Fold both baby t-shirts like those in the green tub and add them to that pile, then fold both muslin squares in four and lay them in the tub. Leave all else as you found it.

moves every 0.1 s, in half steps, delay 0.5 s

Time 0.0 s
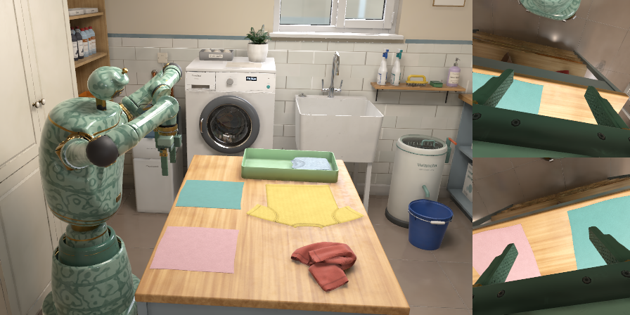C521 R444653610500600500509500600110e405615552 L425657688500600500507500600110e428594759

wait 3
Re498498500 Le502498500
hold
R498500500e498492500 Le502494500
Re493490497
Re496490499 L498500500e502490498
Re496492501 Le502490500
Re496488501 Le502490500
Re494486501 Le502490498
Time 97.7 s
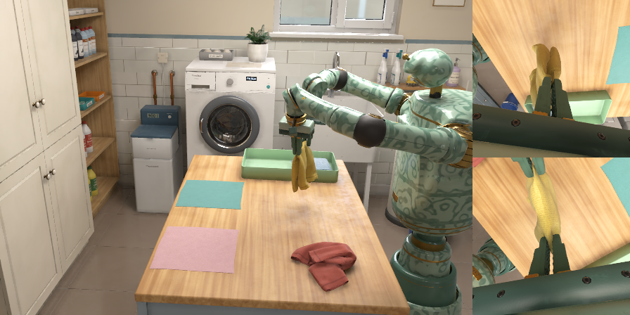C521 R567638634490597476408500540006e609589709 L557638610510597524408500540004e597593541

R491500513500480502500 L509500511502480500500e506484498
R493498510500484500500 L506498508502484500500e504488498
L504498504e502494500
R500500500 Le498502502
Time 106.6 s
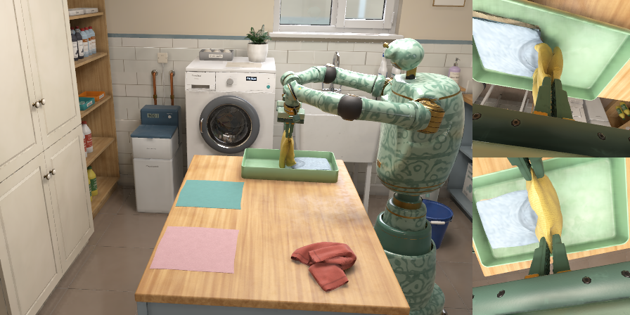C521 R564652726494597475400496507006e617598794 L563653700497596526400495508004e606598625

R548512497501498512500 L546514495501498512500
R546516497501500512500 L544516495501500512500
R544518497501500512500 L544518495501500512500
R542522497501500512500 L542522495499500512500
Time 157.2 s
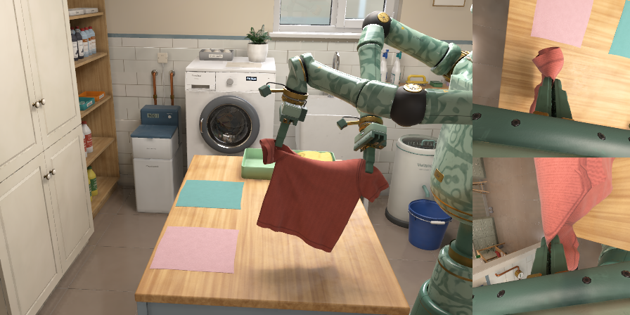C521 R596621533486574435486564576002e617525616 L533607538475597502507500600003e600563490

R504492500502502494500
R502498500
hold
hold
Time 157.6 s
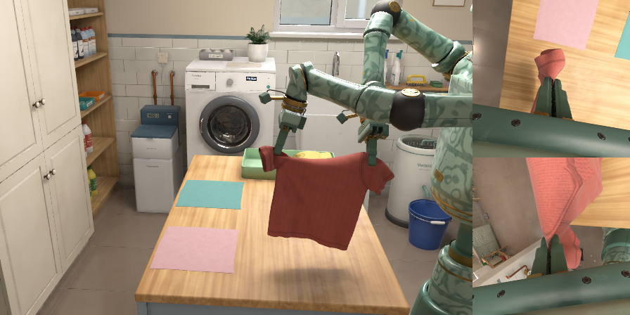C521 R598615533494580440504560580002e621518610 L532613538473596498506504600003e601566491

hold
L502500500
hold
L502498500
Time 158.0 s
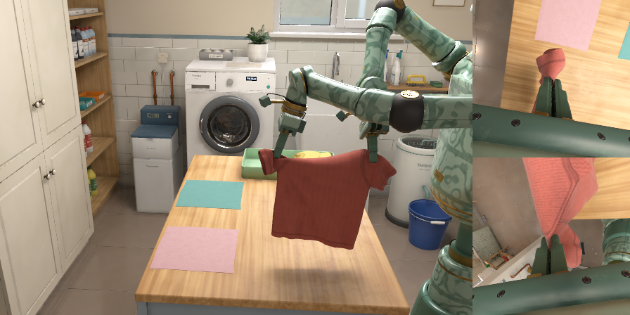C521 R598614533495581441507559580002e622517609 L532614538472596497506505600003e601566492

R502498500
Re506500498 Le498498496
Re510502499 Le498502496
Re510504501 Le498508498
Re512504501 Le498508498
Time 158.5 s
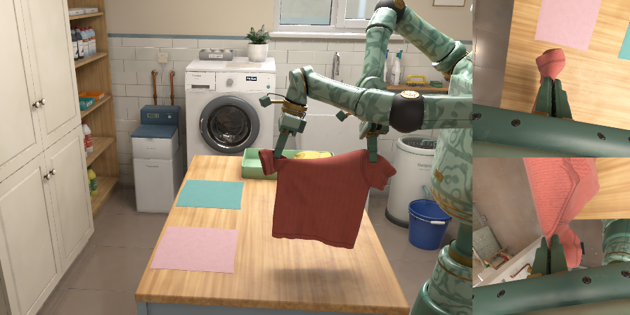C521 R598614533495581441506559580002e622517610 L532614538472596497506505600003e601566491

Re512506501 Le496512498
Re514506503 Le496514498
Re516508503 L500496500e496514498
R500498500e518510503 Le496516498
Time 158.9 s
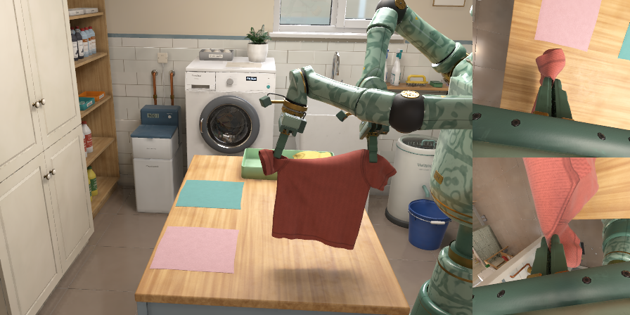C521 R598614533495581441506559580002e623517610 L532614538472596497506505600003e600567491

Re520510503 L502496500e496518498
Re520512503 Le496518498
Re520514505 Le494518500
Re520516505 Le494518500
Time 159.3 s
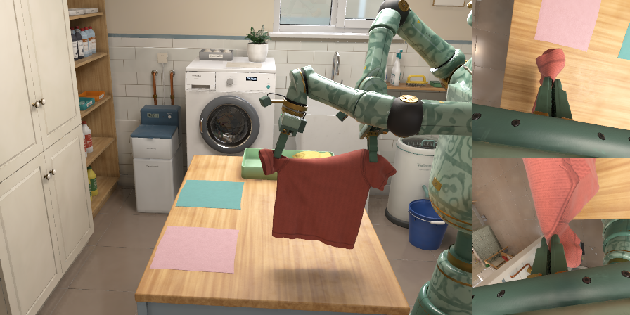C521 R598614533495581441506559580002e627519610 L532614538472596497506505600003e599570490

Re522516505 Le494518500
Re522518503 Le496518502
Re520520505 Le496518502
Re520520505 L502498500e494520500
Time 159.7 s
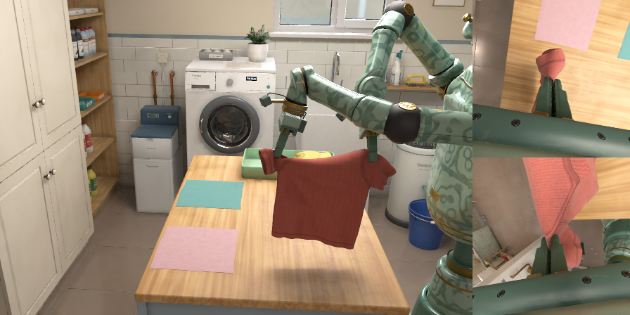C521 R598614533495581441506559580002e631522611 L532614538472596497506505600003e598574490

Re520522503 Le494520500
R500500500e520522503 Le494518502
Re520524505 Le496520504
R502500500e518526505 L502500500e494518502
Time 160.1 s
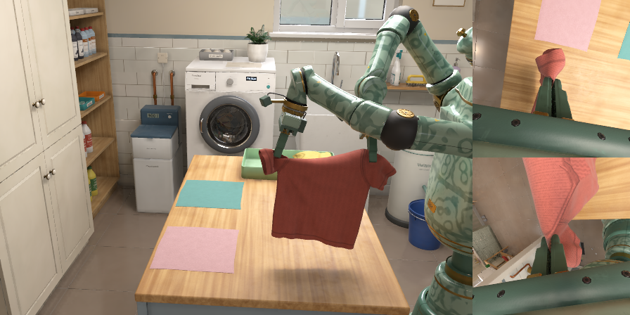C521 R598614533495580441506559580002e636526611 L532614538472596497506505600003e597578490

Re518526505 Le494518502
Re516524503 Le496516502
Re512522503 Le496512504
Re510518503 Le496512504
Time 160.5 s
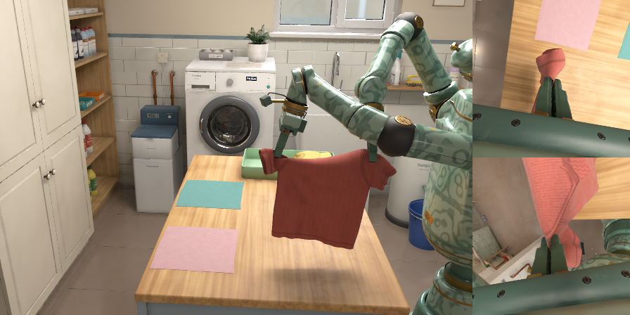C521 R598614533495580441506559580002e640531612 L532614538472596497506505600003e596583491

R500502500e508516501 Le496512502
R500502500502502500500e506514502 L500502500e498508500
Re504512502 Le498506500
hold
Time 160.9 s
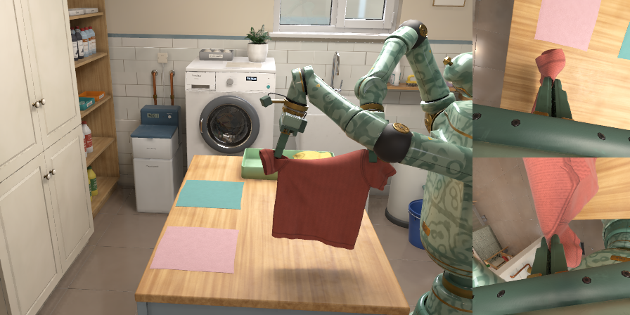C521 R598614533495580441506559580002e644536613 L532614538472596497506505600003e595586491

L502500500
L502500500
hold
hold
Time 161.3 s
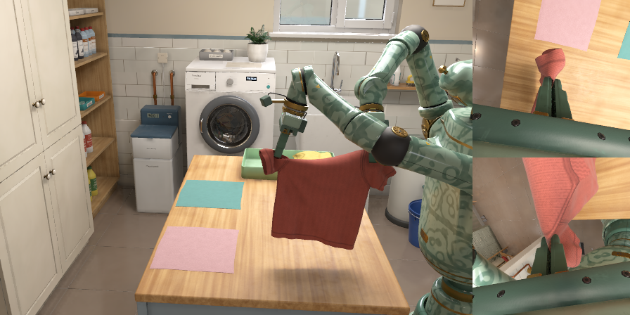C521 R598614533495581441507559581002e645540614 L532614538472596497506505600003e594588492

hold
hold
hold
hold
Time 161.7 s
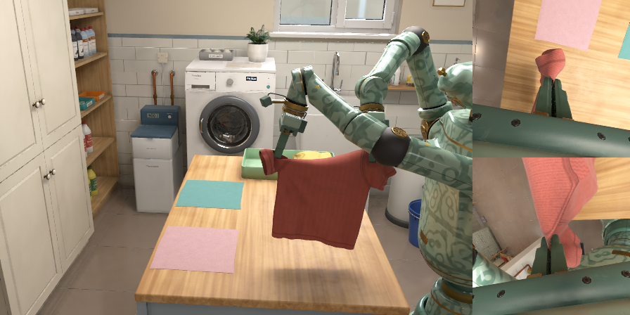C521 R598614533495581441507559581002e645540614 L532614538472596497506505600003e594588492

R499500484498500500500 L499500484
R498500464e479514487 L498500464
R496502444496500500500e467520482 L496502444
R494504436494500500500e463520478 L494502436500502500500
R496504442494500500500e463518478 L494504442
R499506452494500500500e469518482 L497506452
R500508464494500500500e473516486 L498508464
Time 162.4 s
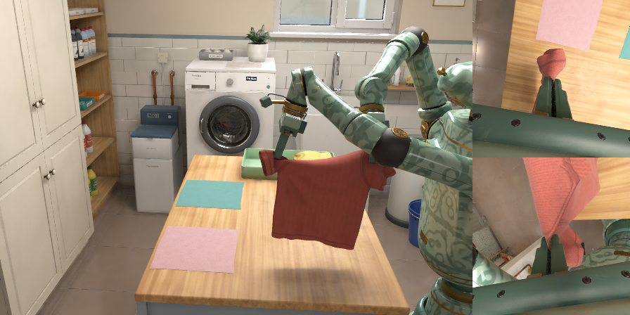C521 R597614528495580441507560580002e643541612 L532614533472596497506505600003e594589488

R498510474494500500500e478514493 L498512474
R499518488 L499518488498500500500
R502528500498500500500 L502528498496500500500
R502540506 L502540504496498500500
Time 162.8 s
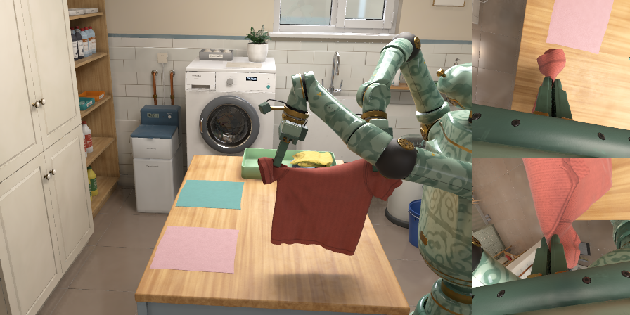C521 R596615517495578438507562578002e635545607 L530615522472596497507505600003e594591477

R501548508 L501550508496498500500
R503548512 L501548512494498500500
R503540520 L501540520494498498500
R504536528 L504536528
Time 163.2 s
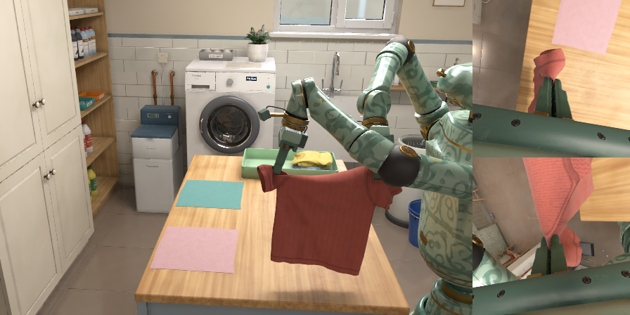C521 R596620513495577436506564576002e631548606 L530620518472596496507506600003e593594474

R504534536 L504536534496500498500
R504534536 L504532536494498498500
R504532536 L504532538494498500500
R504532536 L504532536496500500500
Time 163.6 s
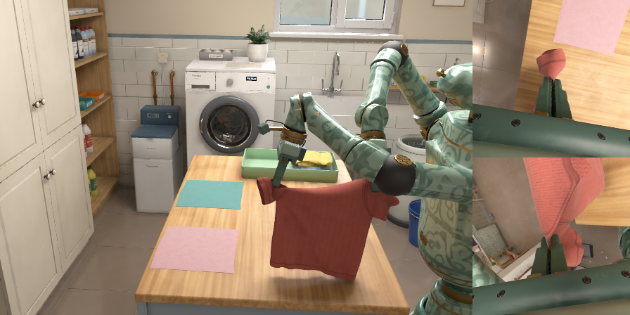C521 R596630516495576436506565576002e627551607 L530630521473596492505510599003e592599475

R504532534 L504532534496500498500
R504530534 L504530534
R504528536 L504528536498500500500
R504522530 L504522530498500500500
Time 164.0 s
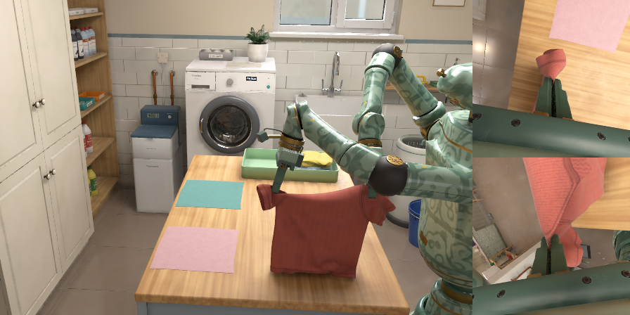C521 R597639525495576436506565576002e624554613 L531639530474596488505514599003e591602482

R501516520 L503516520
R503508510 L503508510498500500500
R502502502
hold
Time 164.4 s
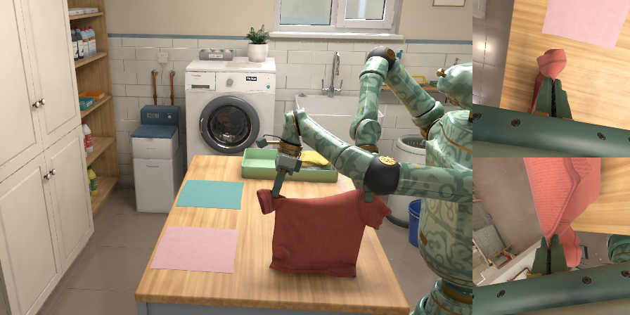C521 R597645531495576436506565576002e622557618 L532645537475596486504516599003e591605490

hold
hold
hold
hold
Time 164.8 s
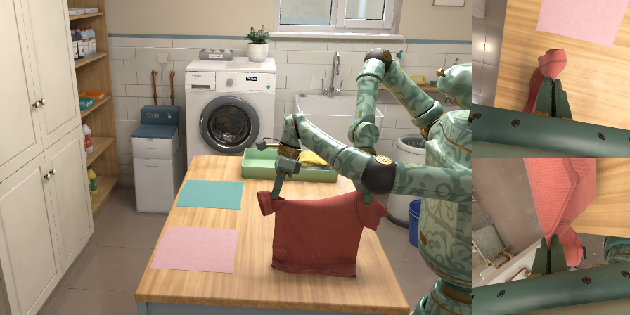C521 R598647534495577436506564576002e621558620 L532647540475596485504517598003e591606493

hold
hold
hold
hold
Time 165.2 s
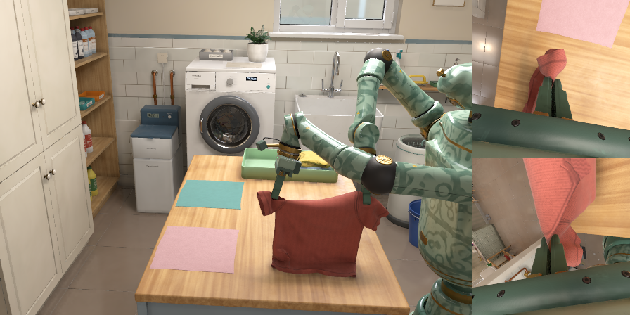C521 R598647534495577436506564576002e621558620 L532647540475596485504517598003e591606493

B500494500
B501483500
B501471500
R501498510498500500500 B501461500
B501454500
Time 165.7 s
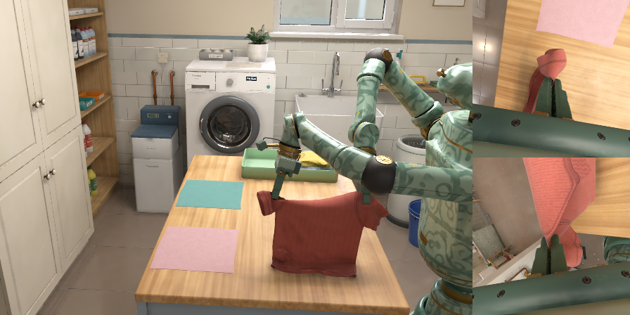C521 R598647534495577436506564576002e621558620 L532647540475596485504517598003e591606493

B502450501
B502449501
R500500500 B501453500
B501461500
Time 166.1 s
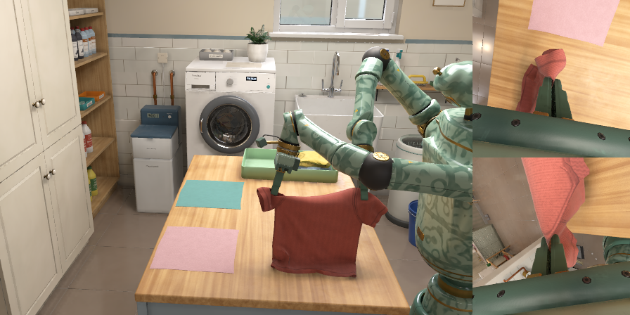C521 R598647546495576436506564576002e622558632 L532647551475596485505517598003e591606505

B501471500
B501483500
hold
hold
